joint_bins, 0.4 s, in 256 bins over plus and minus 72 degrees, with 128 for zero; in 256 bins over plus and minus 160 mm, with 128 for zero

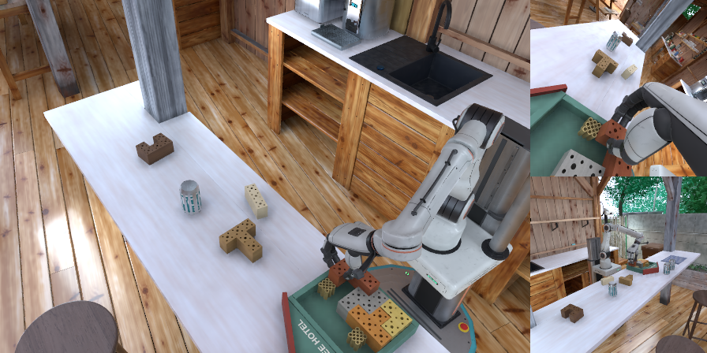R joints -17 6 102 -69 103 79, 539 6 103, -3 -2 -100, 6 -100 2, 33, tips 21 40 176, 33 94 177, 9 94 178, -15 61 79, -31 59 72. Torso joints 514. Base. Camera 1121 486 1133, -40 -61 -69, -84 55 1

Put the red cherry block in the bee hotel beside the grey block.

129 129 131 130 123 132 33 128 128 128 128 128 128 128 128 128 128 128 128 128 128 128 128 128 128 128
